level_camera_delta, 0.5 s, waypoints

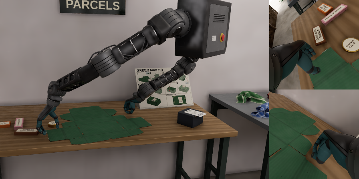R -32 579 1596, -22 97 -9, -58 -5 81, 0, tips 17 41 104, 20 50 106, 7 44 64, -10 42 57. L -423 554 1277, 28 96 9, 91 -29 30, 53, tips 15 -13 124, 21 -80 126, 4 -81 125, -13 -81 122. Base. Camera 597, 1 25 97, 100 -3 0

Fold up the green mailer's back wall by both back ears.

R496498502t500497501i501503501m500500502r500500500 L500500500500500500501t500500500i500500499r500500500 B500500500
